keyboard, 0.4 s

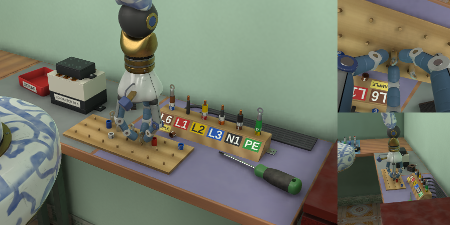R -55 495 809, 0 100 0, -71 1 70, 18, tips 0 -17 146, 15 8 146, -14 8 146. Base. Camera 1243, 0 48 88, 100 -1 0

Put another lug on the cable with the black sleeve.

> f5
